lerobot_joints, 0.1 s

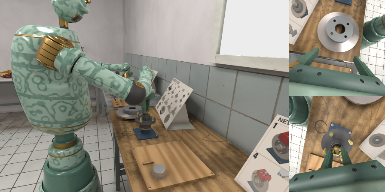R joints 65 15 -72 92 104 -124 -15, 450 -39 134, 0 -1 -100, 79 61 0, 26. L joints 31 66 -29 90 126 -98 -50, 428 388 136, 1 -48 -88, -100 -1 -1, 110. Torso joints 370. Base. Camera 190 -911 479, 27 92 -27, 96 -27 2
{"right_j1.pos": 65.3, "right_j2.pos": 15.3, "right_j3.pos": -71.8, "right_j4.pos": 92.1, "right_j5.pos": 103.9, "right_j6.pos": -123.8, "right_j7.pos": -14.6, "right_grip.pos": 23, "left_j1.pos": 30.8, "left_j2.pos": 65.7, "left_j3.pos": -29.4, "left_j4.pos": 90.1, "left_j5.pos": 126.5, "left_j6.pos": -98.5, "left_j7.pos": -49.9, "left_grip.pos": 100, "t1.pos": 370.4, "forward.pos": 0.0, "left.pos": 0.0, "turn_left.pos": 0.0}

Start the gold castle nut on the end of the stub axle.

{"right_j1.pos": 67.7, "right_j2.pos": 16.0, "right_j3.pos": -74.9, "right_j4.pos": 91.5, "right_j5.pos": 104.7, "right_j6.pos": -119.9, "right_j7.pos": 12.4, "right_grip.pos": 13, "left_j1.pos": 30.9, "left_j2.pos": 65.6, "left_j3.pos": -29.5, "left_j4.pos": 90.0, "left_j5.pos": 126.5, "left_j6.pos": -98.6, "left_j7.pos": -49.9, "left_grip.pos": 100, "t1.pos": 370.3, "forward.pos": -0.1, "left.pos": 0.0, "turn_left.pos": 0.0}
